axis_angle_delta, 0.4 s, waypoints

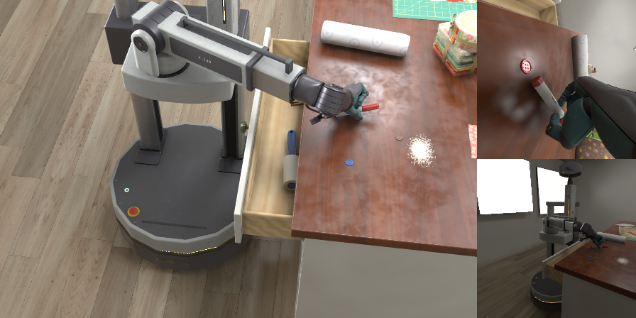R 187 617 919, -9 62 -78, -99 -15 0, 0, tips 18 34 104, 19 61 105, 7 33 75, -8 29 68, -17 31 61. Camera 1478 456 2259, -62 -10 -78, -14 99 -2

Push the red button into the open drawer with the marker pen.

position: 0.3 -1.5 -0.2; rotation: -0.77 0.64 0.02 0.5; thumb: 0.0 0.1 -0.2; index: 0.1 -0.5 -0.2; middle: 0.0 0.1 0.1; ring: 0.0 0.0 -0.1; little: 0.1 0.1 0.2
